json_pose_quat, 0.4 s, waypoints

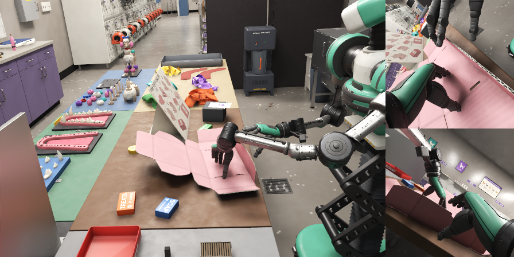R 492 -2 870, 73 15 -67, 66 10 74, 85, tips 15 -5 125, 23 95 127, 4 96 128, -14 98 124, -30 97 106. L 594 66 816, 13 -1 -99, 1 100 -1, 87, tips 13 4 125, 20 -97 127, 4 -100 125, -13 -102 122, -28 -101 104. Base. Camera 663 1177 1476, 4 -92 -40, -100 -2 -5
{"right": {"position": [0.492, -0.002, 0.870], "rotation": [0.251, 0.590, 0.698, 0.320], "gripper": 0.085, "thumb": [0.015, -0.005, 0.125], "index": [0.023, 0.095, 0.127], "middle": [0.004, 0.096, 0.128], "ring": [-0.014, 0.098, 0.124], "little": [-0.030, 0.097, 0.106]}, "left": {"position": [0.594, 0.066, 0.816], "rotation": [0.066, 0.006, 0.998, -0.006], "gripper": 0.087, "thumb": [0.013, 0.004, 0.125], "index": [0.020, -0.097, 0.127], "middle": [0.004, -0.100, 0.125], "ring": [-0.013, -0.102, 0.122], "little": [-0.028, -0.101, 0.104]}, "base": [0.000, 0.000, 0.000]}

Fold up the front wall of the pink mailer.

{"right": {"position": [0.464, -0.032, 0.900], "rotation": [0.251, 0.588, 0.699, 0.321], "gripper": 0.096, "thumb": [0.014, -0.013, 0.123], "index": [0.021, 0.106, 0.124], "middle": [0.004, 0.107, 0.126], "ring": [-0.013, 0.106, 0.122], "little": [-0.028, 0.104, 0.102]}, "left": {"position": [0.593, 0.067, 0.812], "rotation": [0.064, 0.005, 0.998, -0.007], "gripper": 0.091, "thumb": [0.015, 0.006, 0.125], "index": [0.021, -0.101, 0.126], "middle": [0.004, -0.101, 0.125], "ring": [-0.012, -0.101, 0.122]}}
